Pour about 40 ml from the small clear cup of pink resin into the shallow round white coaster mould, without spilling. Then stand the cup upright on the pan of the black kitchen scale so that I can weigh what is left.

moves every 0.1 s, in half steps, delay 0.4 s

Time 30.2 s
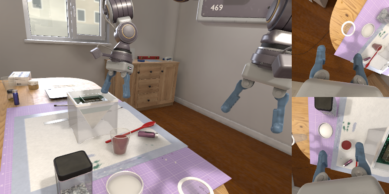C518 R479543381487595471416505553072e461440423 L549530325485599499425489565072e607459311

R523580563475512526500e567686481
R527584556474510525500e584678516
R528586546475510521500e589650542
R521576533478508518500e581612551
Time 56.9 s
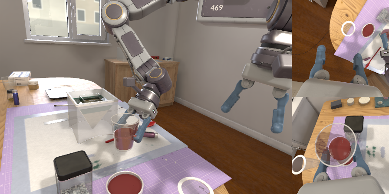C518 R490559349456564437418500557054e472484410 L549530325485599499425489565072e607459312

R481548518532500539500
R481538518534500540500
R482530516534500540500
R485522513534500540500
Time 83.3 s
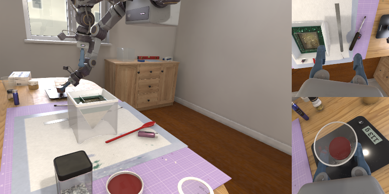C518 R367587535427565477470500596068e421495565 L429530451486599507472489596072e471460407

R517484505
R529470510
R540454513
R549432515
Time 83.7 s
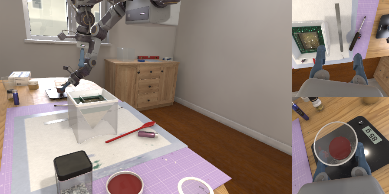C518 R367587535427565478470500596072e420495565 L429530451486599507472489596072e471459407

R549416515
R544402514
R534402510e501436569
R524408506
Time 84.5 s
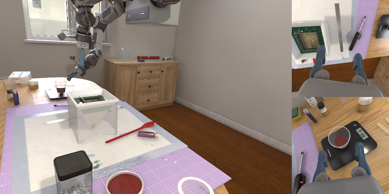C518 R377570538427565478471500596072e417481580 L429530451486599507472489596072e471460407

hold
hold
hold
hold
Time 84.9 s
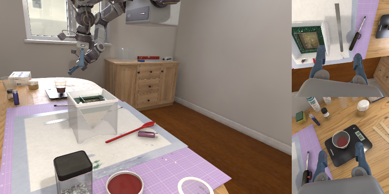C518 R379560539427565478471500596072e418475586 L429530451486599507472489596072e471459407

hold
hold
hold
hold
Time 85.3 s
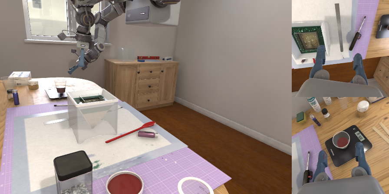C518 R379559539427565478471500596072e418474587 L429530451486599507472489596072e471459407

hold
hold
hold
hold
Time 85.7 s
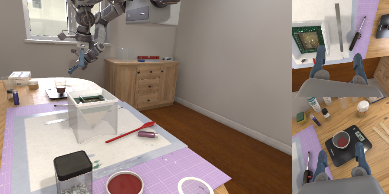C518 R379559539427565478471500596072e418474587 L429530451486599507472489596072e471459407

hold
hold
hold
hold
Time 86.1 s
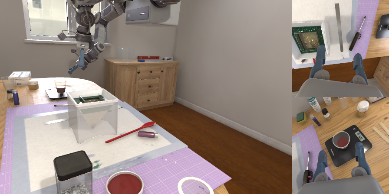C518 R379559539427565478471500596072e418474587 L429530451486599507472489596072e471459407

hold
hold
hold
hold
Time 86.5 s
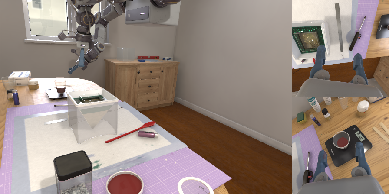C518 R379559539427565478471500596072e418474587 L429530451486599507472489596072e471459407

done
